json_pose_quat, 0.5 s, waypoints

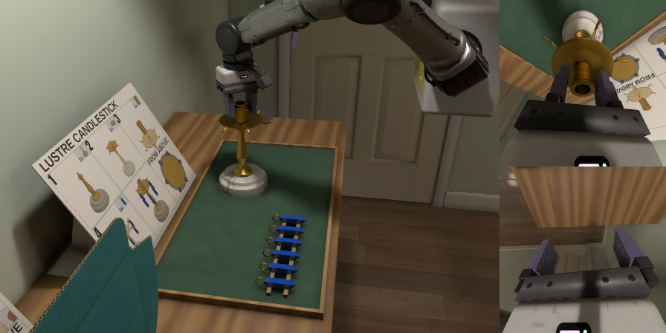R 494 -3 287, 2 3 -100, 99 15 3, 94. L 528 331 226, 0 0 -100, 81 59 0, 44. Base. Camera 286 1350 676, 18 -84 -50, -98 -20 -3
{"right": {"position": [0.494, -0.003, 0.287], "rotation": [0.002, -0.651, -0.759, -0.021], "gripper": 0.094}, "left": {"position": [0.528, 0.331, 0.226], "rotation": [0.001, 0.453, 0.891, 0.001], "gripper": 0.044}, "base": [0.000, 0.000, 0.000]}

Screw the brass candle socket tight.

{"left": {"rotation": [0.001, 0.453, 0.892, 0.001], "gripper": 0.006}}
